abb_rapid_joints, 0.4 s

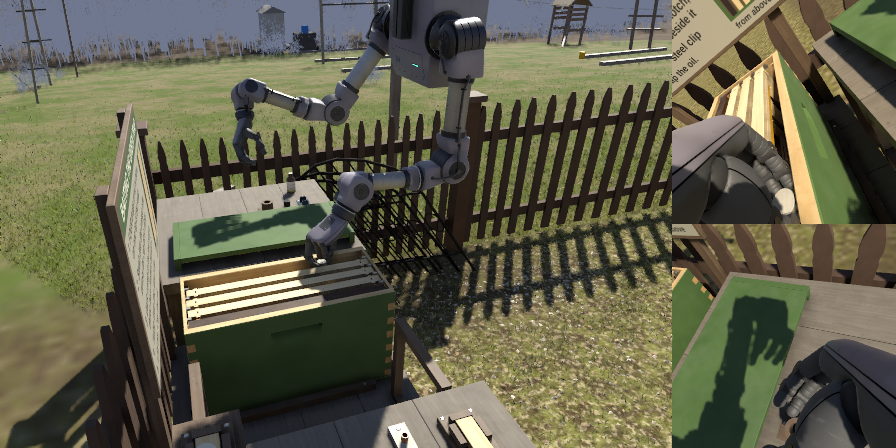R joints 30 4 83 34 -106 27, 534 -176 211, -51 55 -66, 81 8 -58, 35, tips 15 22 124, 23 72 125, 5 72 126, -13 72 121, -33 72 109. L joints -5 1 97 -9 -56 14, 459 302 64, 1 3 -100, -98 -20 -2, 21, tips 14 -28 124, 22 -63 125, 5 -65 125, -12 -43 56, -28 -40 51. Torso joints 606. Base. Camera 777 1403 783, -28 -84 -47, -95 32 -1
T_ROB_R: MoveAbsJ [30.0,3.8,83.4,34.1,-106.1,26.9], vmax, fine, tool0;
T_ROB_R: g_MoveTo 34.8;
T_ROB_R: Set_thumb [14.6,22.1,124.4];
T_ROB_R: Set_index [22.7,71.8,125.1];
T_ROB_R: Set_middle [5.0,72.1,125.5];
T_ROB_R: Set_ring [-13.0,72.1,121.4];
T_ROB_R: Set_little [-33.4,72.5,109.4];
T_ROB_L: MoveAbsJ [-4.8,0.9,97.4,-9.4,-55.8,14.1], vmax, fine, tool0;
T_ROB_L: g_MoveTo 20.6;
T_ROB_L: Set_thumb [14.2,-28.3,124.3];
T_ROB_L: Set_index [21.9,-62.6,124.7];
T_ROB_L: Set_middle [5.0,-65.3,125.1];
T_ROB_L: Set_ring [-11.8,-42.8,55.6];
T_ROB_L: Set_little [-27.8,-40.4,50.7];
Set_torso [605.6];
Set_base [0.0,0.0,0.0];

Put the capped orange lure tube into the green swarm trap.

T_ROB_R: g_MoveTo 34.5;
T_ROB_R: Set_thumb [14.7,22.8,124.3];
T_ROB_R: Set_index [22.4,71.3,125.9];
T_ROB_R: Set_middle [5.0,71.8,125.8];
T_ROB_R: Set_ring [-12.7,71.9,121.2];
T_ROB_R: Set_little [-33.8,72.5,109.5];
T_ROB_L: MoveAbsJ [-4.6,0.8,101.1,-9.2,-59.5,12.7], vmax, fine, tool0;
T_ROB_L: g_MoveTo 26.7;
T_ROB_L: Set_thumb [15.1,-24.9,123.9];
T_ROB_L: Set_index [21.9,-65.6,124.6];
T_ROB_L: Set_middle [5.0,-68.3,125.1];
T_ROB_L: Set_ring [-11.6,-42.2,56.1];
T_ROB_L: Set_little [-27.4,-39.6,51.4];
Set_base [0.0,0.2,0.0];
